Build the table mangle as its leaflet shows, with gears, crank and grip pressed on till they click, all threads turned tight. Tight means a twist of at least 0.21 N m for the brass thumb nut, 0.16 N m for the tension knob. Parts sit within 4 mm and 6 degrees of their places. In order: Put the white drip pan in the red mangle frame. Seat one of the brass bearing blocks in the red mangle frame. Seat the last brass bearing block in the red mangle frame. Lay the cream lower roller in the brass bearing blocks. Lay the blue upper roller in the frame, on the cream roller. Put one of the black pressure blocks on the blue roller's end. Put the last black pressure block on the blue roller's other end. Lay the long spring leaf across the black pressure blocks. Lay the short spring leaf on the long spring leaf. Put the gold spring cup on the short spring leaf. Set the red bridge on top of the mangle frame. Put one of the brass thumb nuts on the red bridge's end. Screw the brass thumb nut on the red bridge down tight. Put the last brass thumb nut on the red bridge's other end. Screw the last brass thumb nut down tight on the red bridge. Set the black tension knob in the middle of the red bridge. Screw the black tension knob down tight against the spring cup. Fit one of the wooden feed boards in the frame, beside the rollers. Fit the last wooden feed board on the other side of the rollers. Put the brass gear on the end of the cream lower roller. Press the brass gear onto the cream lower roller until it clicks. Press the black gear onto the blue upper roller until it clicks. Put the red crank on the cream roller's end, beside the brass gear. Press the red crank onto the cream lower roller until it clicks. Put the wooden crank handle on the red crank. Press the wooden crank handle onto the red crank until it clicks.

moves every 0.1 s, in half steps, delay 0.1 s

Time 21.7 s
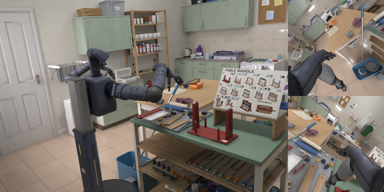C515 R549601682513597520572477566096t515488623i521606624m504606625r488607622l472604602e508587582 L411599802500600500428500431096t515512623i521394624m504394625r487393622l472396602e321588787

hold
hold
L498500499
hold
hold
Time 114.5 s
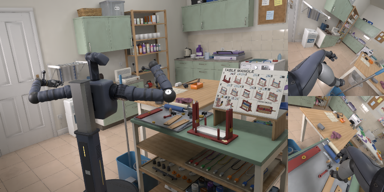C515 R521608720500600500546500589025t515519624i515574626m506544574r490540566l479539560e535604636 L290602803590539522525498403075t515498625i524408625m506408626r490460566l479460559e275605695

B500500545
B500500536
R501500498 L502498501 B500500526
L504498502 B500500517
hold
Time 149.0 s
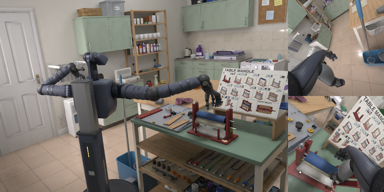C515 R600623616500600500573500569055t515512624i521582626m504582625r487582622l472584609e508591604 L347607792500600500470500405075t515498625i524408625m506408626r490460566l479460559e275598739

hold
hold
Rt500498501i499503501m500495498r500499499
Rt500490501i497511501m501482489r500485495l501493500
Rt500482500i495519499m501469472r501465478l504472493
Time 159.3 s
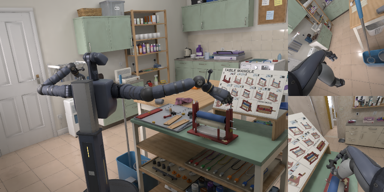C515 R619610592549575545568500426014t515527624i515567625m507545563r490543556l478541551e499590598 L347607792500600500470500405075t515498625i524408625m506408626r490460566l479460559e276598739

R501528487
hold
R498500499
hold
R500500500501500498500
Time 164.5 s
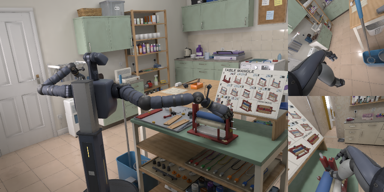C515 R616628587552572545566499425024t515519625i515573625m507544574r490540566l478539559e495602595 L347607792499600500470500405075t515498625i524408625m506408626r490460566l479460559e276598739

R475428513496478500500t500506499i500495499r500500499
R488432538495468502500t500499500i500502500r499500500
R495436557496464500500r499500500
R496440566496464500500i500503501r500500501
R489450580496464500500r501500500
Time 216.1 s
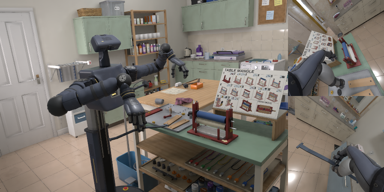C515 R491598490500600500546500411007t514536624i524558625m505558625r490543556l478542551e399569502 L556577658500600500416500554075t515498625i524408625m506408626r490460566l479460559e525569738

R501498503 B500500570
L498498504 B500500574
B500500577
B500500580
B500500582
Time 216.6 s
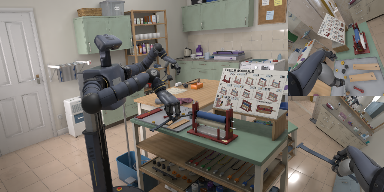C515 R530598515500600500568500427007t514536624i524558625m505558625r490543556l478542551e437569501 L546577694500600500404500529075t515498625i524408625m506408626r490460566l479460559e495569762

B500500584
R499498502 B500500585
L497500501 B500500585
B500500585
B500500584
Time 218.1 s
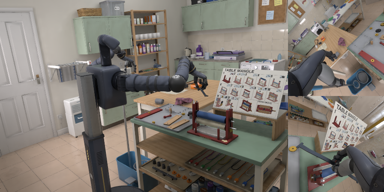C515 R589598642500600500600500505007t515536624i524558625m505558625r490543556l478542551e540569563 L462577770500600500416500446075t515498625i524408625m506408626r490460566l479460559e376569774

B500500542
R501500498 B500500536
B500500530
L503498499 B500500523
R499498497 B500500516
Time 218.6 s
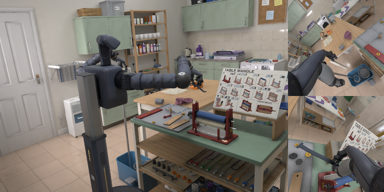C515 R587598665500600500598500519007t515536624i524558625m505558625r490543556l478542551e550569581 L443577774500600500425500434075t515498625i524408625m506408626r490460566l479460559e356569766

R500498496 B500500509
hold
hold
R500500500
hold
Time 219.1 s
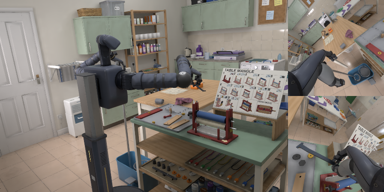C515 R586598668500600500598500521007t515536624i524558625m505558625r490543556l478542551e552569585 L441577774500600500426500433075t515498625i524408625m506408626r490460566l479460559e353569764

hold
hold
R513500469499492502500
R527502438498484504500
R536506411500476504500
R537508398499468506500
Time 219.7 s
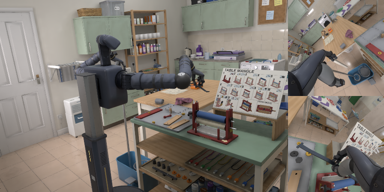C515 R590599660498600499596502529007t515536624i524558625m505558625r490543556l478542551e550570579 L441577774500600500426500433075t515498625i524408625m506408626r490460566l479460559e353569764

R532512394500466504500
R525516396501466503500
R519518395500470500500
R516516398502474496500
R513516408504478495500
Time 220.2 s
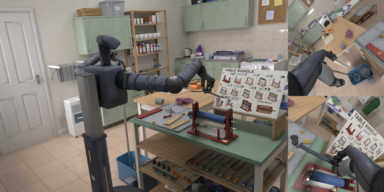C515 R598603632496600498583504556007t515536624i524558625m505558625r490543556l478542551e535569557 L441577774500600500426500433075t515498625i524408625m506408626r490460566l479460559e353569764

R510518421504482495500
R506526440502486496500
R505532459501488498500
R502522479
R501508494
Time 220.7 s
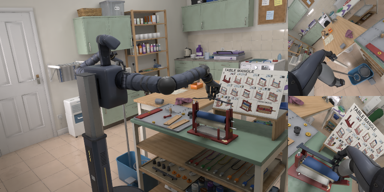C515 R601610615500600500574500567007t515536624i524557625m505558625r490543556l478542551e524567546 L441577774500600500426500433075t515498625i524408625m506408626r490460566l479460559e353569764

Rt501515495i499491497m500493497
hold
hold
hold
R499500502
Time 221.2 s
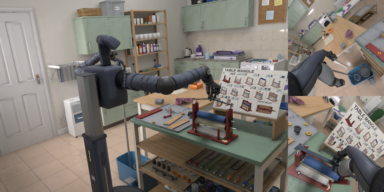C515 R601610615500600500574500567007t514535624i524557625m506558625r490543556l478542551e524567546 L441577774500600500426500433075t515498625i524408625m506408626r490460566l479460559e353569764

hold
hold
R499498502
hold
hold
R498504499502500501500
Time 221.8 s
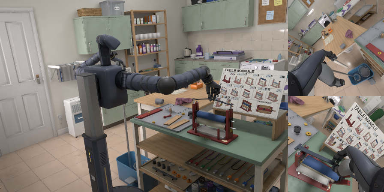C515 R601610615500600500574500567007t514535624i524557625m506558625r490543556l478542551e524567546 L441577774500600500426500433075t515498625i524408625m506408626r490460566l479460559e353569764

R498510499504500502500
R500512500506502502500
R500512500506502502500
R500512500506502502500
R499512502506502502500
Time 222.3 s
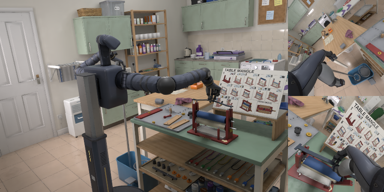C515 R600613615498600503575499566007t514535624i524557625m506558625r490543556l478542551e523566545 L441577774500600500426500433075t515498625i524408625m506408626r490460566l479460559e353569764

R497514501
R498514499504500502500
hold
hold
Rt503516495
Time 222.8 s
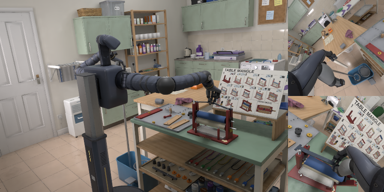C515 R600616615496600507575498566007t514535624i524557625m506558625r490543556l478542551e523566545 L441577774500600500426500433075t515498625i524408625m506408626r490460566l479460559e353569764

hold
hold
R500500500500502500500
hold
R500500500498502499500
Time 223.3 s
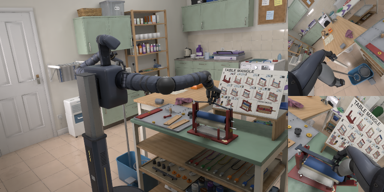C515 R600616615496600507576498565007t515535624i524557625m506558625r490543556l478542551e523566545 L441577774500600500426500433075t515498625i524408625m506408626r490460566l479460559e353569764

R500498500498502499500
R499498502500502500500
R500498500500502500500
hold
hold
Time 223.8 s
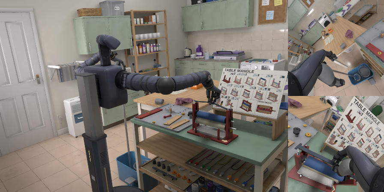C515 R600616615497600506577499564007t515535624i524557625m506558625r490543556l478542551e523566545 L441577774500600500426500433075t515498625i524408625m506408626r490460566l479460559e353569764

hold
R498500499498502499500
hold
R500498500498500499500
R499498502496500498500
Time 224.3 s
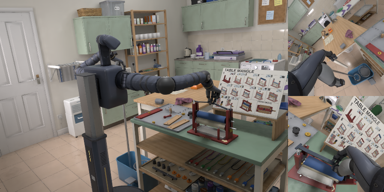C515 R600617615497600505577499563007t515535624i524557625m506558625r490543556l478542551e523566545 L441577774500600500426500433075t515498625i524408625m506408626r490460566l479460559e353569764

hold
R498500499499500497500
R498500499499500497500
R498500499496500498500
R500500500496500498500
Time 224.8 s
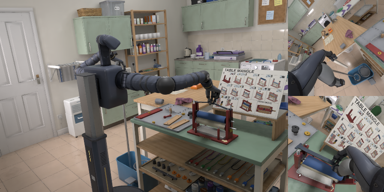C515 R600617615499600503577499563007t515535624i524557625m506558625r490543556l478542551e523566545 L441577774500600500426500433075t515498625i524408625m506408626r490460566l479460559e353569764

hold
R500502500498500499500i497491496e501508498
R498504499
R500504500499500497500
R500508500
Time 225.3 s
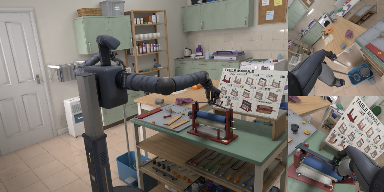C515 R600617615500600501577499563007t515535624i523557625m506558625r490543556l478542551e523567545 L441577774500600500426500433075t515498625i524408625m506408626r490460566l479460559e353569764

R498510499
R498512499
R500512500
hold
Rt501508497i500494499
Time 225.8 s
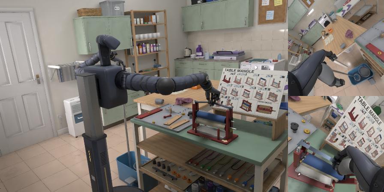C515 R600620615501600501577499563000t516543622i522553623m505552622r490543556l478542551e523567545 L441577774500600500426500433075t515498625i524408625m506408626r490460566l479460559e353569764

Rt501508497i500495499
Rt501509497m500498500
Ri499494498
R500500500499500502500
R498498499496500505500t501510496i498493497m500498499
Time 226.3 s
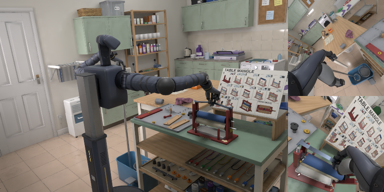C515 R600620615501600501577499563000t516543623i523553624m505551623r490543556l478542551e523567545 L441577774500600500426500433075t515498625i524408625m506408626r490460566l479460559e353569764

R498498499494500508500m500497499
R498498499494500508500
R496498498492500508500i499493498m500498499
R496498498492500508500
R498498499494500508500
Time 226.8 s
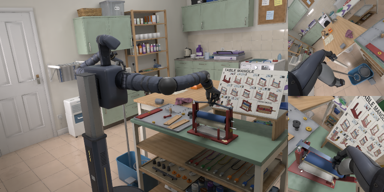C515 R599619614494600495577508563000t516543623i523552624m506550623r490543556l478542551e525568547 L441577774500600500426500433075t515498625i524408625m506408626r490460566l479460559e353569764

R498498499494500508500i498492497m500498499
R498498499493500506500
hold
hold
hold
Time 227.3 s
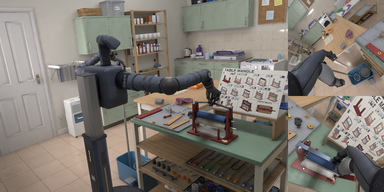C515 R599619614489599491577515562000t515543623i523552625m506550622r490543556l478542551e528568549 L441577774500600500426500433075t515498625i524408625m506408626r490460566l479460559e353569764

R500500500
R502502501
R502504501
R502504501
R500504500
R500504500i499492496
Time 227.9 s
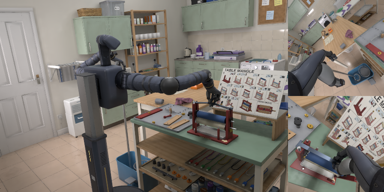C515 R599620614489599491577515562000t515542623i523552625m506550622r490543556l478542551e528568549 L441577774500600500426500433075t515498625i524408625m506408626r490460566l479460559e353569764

R500504500
R500504500t501510497
hold
hold
Rt501513495i498492497
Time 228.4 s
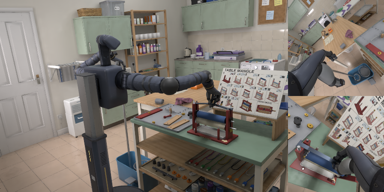C515 R599621614489599491577515562000t516543623i524551624m506550622r490543556l478542551e528568549 L441577774500600500426500433075t515498625i524408625m506408626r490460566l479460559e353569764

hold
R499500502i497491497
Rt502512495m500497499
R500502500
R498502499i498490496
R497500497
R495500496
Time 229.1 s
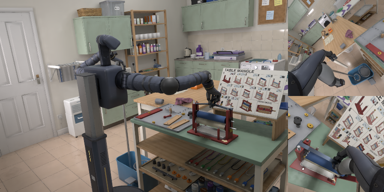C515 R599622614489599491577515562000t516543623i523552625m506550623r490543556l478542551e528568549 L441577774500600500426500433075t515498625i524408625m506408626r490460566l479460559e353569764

hold
R496500498
Rt502513495i497490496
R498500499
R498502499
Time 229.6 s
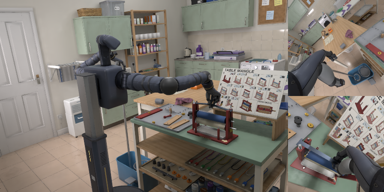C515 R599622614489599491577515562000t516542623i523551625m506550623r490543556l478542551e527568549 L441577774500600500426500433075t515498625i524408625m506408626r490460566l479460559e353569764

hold
hold
hold
R501500503
R501504503
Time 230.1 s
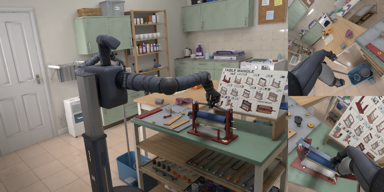C515 R599623613489599491577515562000t516543623i523551625m506550623r490543556l478542551e527568548 L441577774500600500426500433075t515498625i524408625m506408626r490460566l479460559e353569764

R502506501
R500506500
R500506500i498489495
R500506500
R500504500
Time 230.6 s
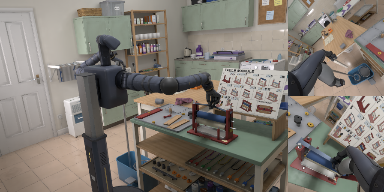C515 R599625614489599491577515562000t516542623i523551625m506550623r490543556l478542551e528568549 L441577774500600500426500433075t515498625i524408625m506408626r490460566l479460559e353569764

R500504500
R500506500
R499506502
hold
hold
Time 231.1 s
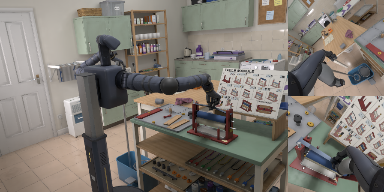C515 R599626614489599491577515562000t516542623i523551624m506550623r490543556l478542551e528568549 L441577774500600500426500433075t515498625i524408625m506408626r490460566l479460559e353569764

hold
R500504500
R500508500
R498510499
R500510500
R500510500
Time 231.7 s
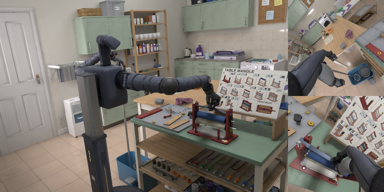C515 R599628614489599491577515562000t516542623i523551624m506550623r490543556l478542551e528568549 L441577774500600500426500433075t515498625i524408625m506408626r490460566l479460559e353569764

R500510500
R500508500
R500508500t503512495
R502510501
R502510501
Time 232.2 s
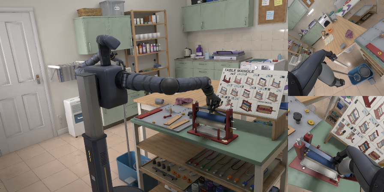C515 R599631614489599491577515562000t516542623i523551624m506549623r490543556l478542551e528568549 L441577774500600500426500433075t515498625i524408625m506408626r490460566l479460559e353569764

Rt501513495i498491496
hold
hold
R499500502t500507498i498496499m500499500
Rt501500500i499500500m500499500
R501500503t500499500i500501500m500501500
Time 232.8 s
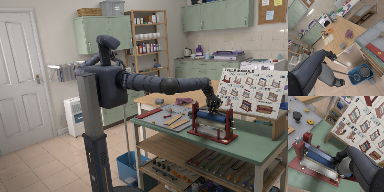C515 R599632614489599491577515562000t516542623i524551624m506550623r490543556l478542551e528569550 L441577774500600500426500433075t515498625i524408625m506408626r490460566l479460559e353569764

R503498503t500500499i500499499m500500499
Rt500500499i500500499m500502500
R504498502t500501500m500501500
Rt500491500i501510500m500510501r500499502l500499501
R501498503t499492501i500509501m500507502r500497503
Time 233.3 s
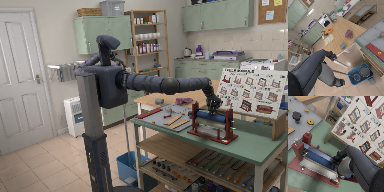C515 R600632614489599491577515562000t516540623i524553624m506551623r490543556l478542551e529569550 L441577774500600500426500433075t515498625i524408625m506408626r490460566l479460559e353569764

R501500503t499485501i501515501m500513502r500498506l501498505
R501500503t499493501i499506501l501499504
Rt500494500i499506500m500509500
R502500501i499502500m500505500r500500502l500500502
Rr500500502
